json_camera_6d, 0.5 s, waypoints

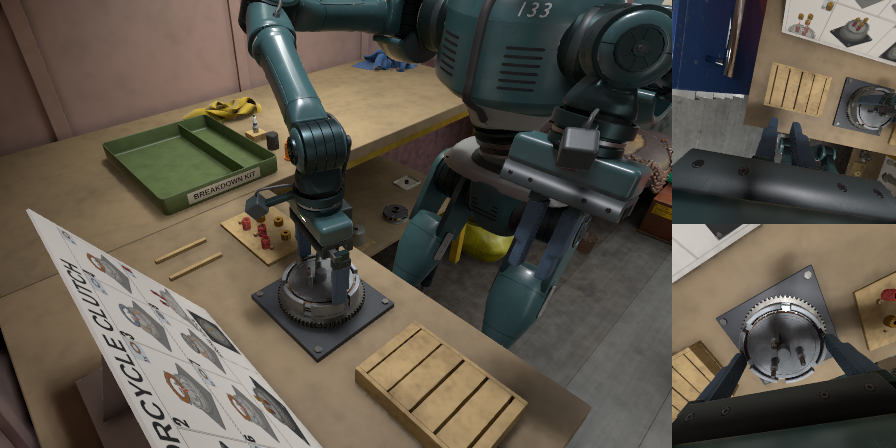R -23 72 663, 0 81 59, -47 -52 71, 110. L 204 38 450, -18 88 43, -67 -43 60, 18. Base. Camera 515, -1 -81 -58
{"right": {"position": [-0.023, 0.072, 0.663], "rotation": [-0.884, 0.273, -0.380, -0.468, -0.520, 0.715], "gripper": 0.110}, "left": {"position": [0.204, 0.038, 0.450], "rotation": [-0.718, 0.178, -0.673, -0.672, -0.431, 0.602], "gripper": 0.018}, "base": [0.000, 0.000, 0.000]}

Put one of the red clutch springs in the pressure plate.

{"right": {"position": [-0.023, 0.053, 0.650], "rotation": [-0.835, 0.321, -0.447, -0.551, -0.491, 0.675], "gripper": 0.110}, "left": {"position": [0.204, 0.038, 0.450], "rotation": [-0.718, 0.178, -0.673, -0.672, -0.431, 0.602], "gripper": 0.018}, "base": [0.000, 0.000, 0.000]}
